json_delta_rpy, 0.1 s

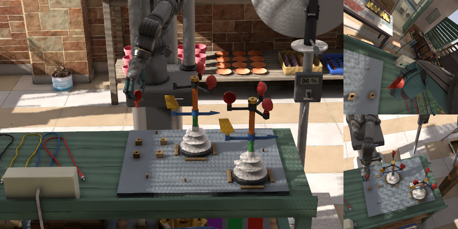R 577 -7 1116, -3 3 -100, 82 -57 -4, 30, tips 14 17 104, 17 61 105, 3 59 105. Base. Camera 2282 190 1891, -89 -4 -45, -3 100 -3

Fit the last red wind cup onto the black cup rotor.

{"arm": {"position": {"x": -3.6, "y": 11.7, "z": 10.7}, "rotation": {"roll": 0.4, "pitch": 0.3, "yaw": -5.0}, "grip": 0.19}}
